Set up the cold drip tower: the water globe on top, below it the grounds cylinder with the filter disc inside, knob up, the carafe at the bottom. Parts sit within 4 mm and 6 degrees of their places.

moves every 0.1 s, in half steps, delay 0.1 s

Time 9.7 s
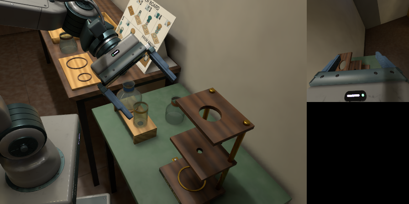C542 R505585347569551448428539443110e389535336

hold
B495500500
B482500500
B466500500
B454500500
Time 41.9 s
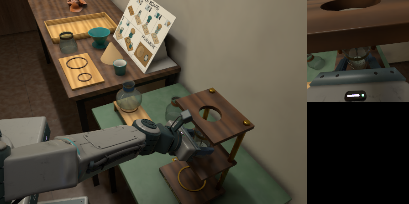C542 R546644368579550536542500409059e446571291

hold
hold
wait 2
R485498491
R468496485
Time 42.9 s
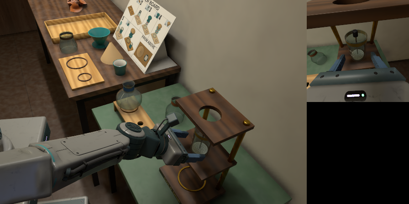C542 R536642363579550536541500409080e439570287

R436496530501494496500
R435496560503492494500
R439496585503492492500e525514506
R445500598505490493500e550520518
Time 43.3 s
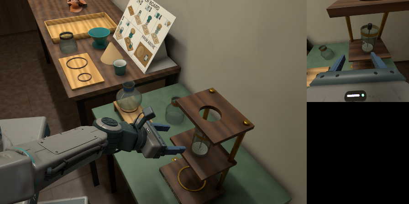C542 R522641371579547540545500411080e434571283

R460506609506488491500
R475512613508486489500
R489520616509484485500
R495524615511484484500
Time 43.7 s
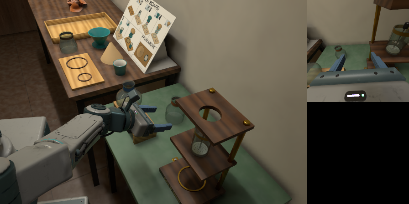C542 R515643395578539549553500415080e448578288

R502530612511486484500
R506534608511488484500
R515538604511488486500
R521542597510490487500
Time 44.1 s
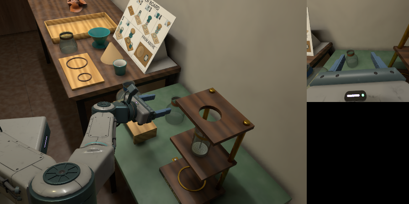C542 R515649418577525559561500421080e469599300

R526542577508492491500
R529538557505496495500
R527526535503498496500
R519518519
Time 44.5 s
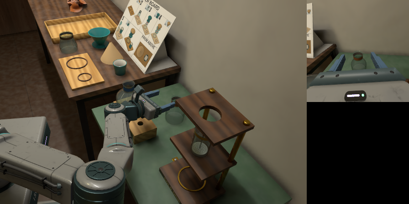C542 R521658434575518563564500423080e480615313

R509508506
hold
hold
R500500500
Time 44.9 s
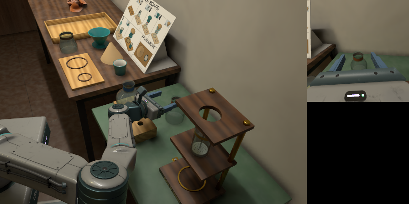C542 R523659435575518564565500424080e481618315

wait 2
R509508508
R519520517
R532534530
R539540537
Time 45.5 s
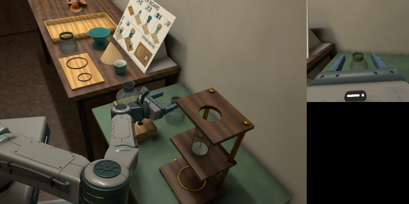C542 R526662438575518564565500424080e482620317

R542542537
R539538533
R528528525
R518518515
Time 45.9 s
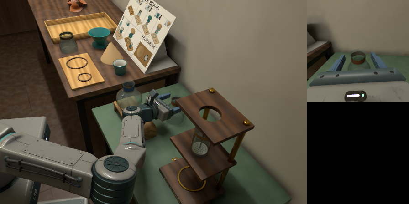C542 R534671445575518564565500424080e484628325

R509510508e503502509
Re501498504
R500498500
R500498500502500500460
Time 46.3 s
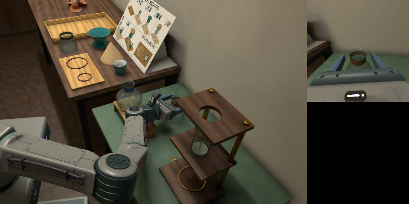C542 R536673447575518564565500424080e485629327

R500500500502500500460
R500500500500500500460
R500500500500500500490
R500500500500500500490
